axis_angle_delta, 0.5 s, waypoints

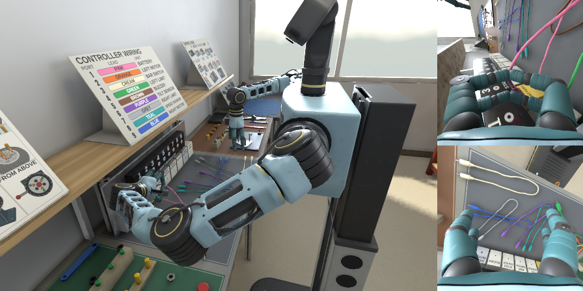R 335 -327 178, 0 0 -100, -39 92 0, 112, tips 19 -66 131, 19 66 131, -19 66 131, -19 -66 131. L 545 19 141, 1 -91 -42, 0 42 -91, 0, tips 19 5 110, 19 -6 110, -19 -5 107, -19 5 107. Base. Camera 99 666 660, 28 -85 -44, -96 -29 -4

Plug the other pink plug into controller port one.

right position: 0.0 0.0 0.0; thumb: 0.0 0.0 0.0; index: 0.0 0.0 0.0; middle: 0.0 0.0 0.0; ring: 0.0 0.0 0.0
left position: -2.1 -0.6 -0.6; rotation: 1.00 -0.05 -0.04 4.1; thumb: 0.0 -1.1 -1.0; index: 0.0 1.7 -1.5; middle: 0.0 1.3 -1.1; ring: 0.0 -1.2 -1.0
base: 0.0 0.0 0.0
